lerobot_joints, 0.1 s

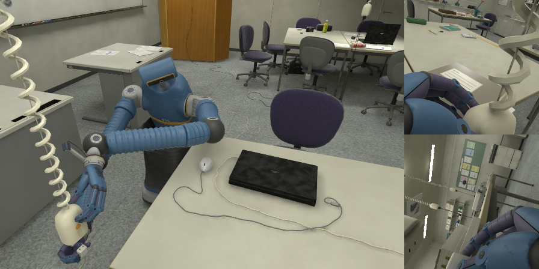R joints 93 0 -52 44 36 15 125, 1148 173 750, 22 83 51, 98 -18 -11, 14, tips 16 21 144, 16 63 143, 7 37 66, -9 36 58. L joints 133 26 -93 71 -139 79 -39, 1137 174 915, 79 -22 -58, -27 -96 -1, 54, tips 15 -10 146, 23 -79 142, 6 -80 142, -10 -76 137. Torso joints 34. Camera 1554 717 1525, -82 -27 -51, -32 95 1
{"right_j1.pos": 92.6, "right_j2.pos": 0.2, "right_j3.pos": -52.1, "right_j4.pos": 44.3, "right_j5.pos": 35.9, "right_j6.pos": 15.2, "right_j7.pos": 125.5, "right_grip.pos": 12, "right_thumb_x.pos": 15.6, "right_thumb_y.pos": 21.2, "right_thumb_z.pos": 144.5, "right_index_x.pos": 15.9, "right_index_y.pos": 62.8, "right_index_z.pos": 142.9, "right_middle_x.pos": 6.6, "right_middle_y.pos": 37.2, "right_middle_z.pos": 65.7, "right_ring_x.pos": -8.6, "right_ring_y.pos": 35.6, "right_ring_z.pos": 58.0, "left_j1.pos": 132.7, "left_j2.pos": 25.7, "left_j3.pos": -92.7, "left_j4.pos": 71.0, "left_j5.pos": -138.8, "left_j6.pos": 78.7, "left_j7.pos": -38.6, "left_grip.pos": 47, "left_thumb_x.pos": 15.0, "left_thumb_y.pos": -10.1, "left_thumb_z.pos": 145.9, "left_index_x.pos": 22.8, "left_index_y.pos": -78.9, "left_index_z.pos": 142.0, "left_middle_x.pos": 6.1, "left_middle_y.pos": -79.6, "left_middle_z.pos": 142.2, "left_ring_x.pos": -10.3, "left_ring_y.pos": -75.9, "left_ring_z.pos": 137.2, "t1.pos": 33.7}

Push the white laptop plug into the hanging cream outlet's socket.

{"right_j1.pos": 90.3, "right_j2.pos": -2.0, "right_j3.pos": -45.2, "right_j4.pos": 45.5, "right_j5.pos": 36.4, "right_j6.pos": 14.5, "right_j7.pos": 117.2, "right_grip.pos": 0, "right_thumb_x.pos": 14.9, "right_thumb_y.pos": 40.3, "right_thumb_z.pos": 143.8, "right_index_x.pos": 17.8, "right_index_y.pos": 40.6, "right_index_z.pos": 133.9, "right_middle_x.pos": 6.5, "right_middle_y.pos": 37.4, "right_middle_z.pos": 66.6, "right_ring_x.pos": -8.6, "right_ring_y.pos": 35.6, "right_ring_z.pos": 58.0, "left_j1.pos": 132.6, "left_j2.pos": 26.5, "left_j3.pos": -92.4, "left_j4.pos": 72.0, "left_j5.pos": -138.3, "left_j6.pos": 78.4, "left_j7.pos": -38.7, "left_grip.pos": 34, "left_thumb_x.pos": 16.0, "left_thumb_y.pos": -39.3, "left_thumb_z.pos": 145.6, "left_index_x.pos": 21.0, "left_index_y.pos": -54.5, "left_index_z.pos": 135.9, "left_middle_x.pos": 5.9, "left_middle_y.pos": -64.6, "left_middle_z.pos": 138.7, "left_ring_x.pos": -10.1, "left_ring_y.pos": -72.2, "left_ring_z.pos": 136.5, "t1.pos": 33.9}
